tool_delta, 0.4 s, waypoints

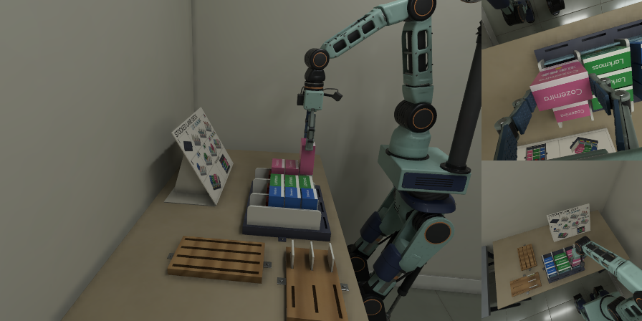R 247 360 1167, 0 100 0, -12 0 -99, 88. Base. Camera 570, 1 35 94, 100 -2 0

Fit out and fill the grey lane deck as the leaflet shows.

R498500551500500500495 B500500500
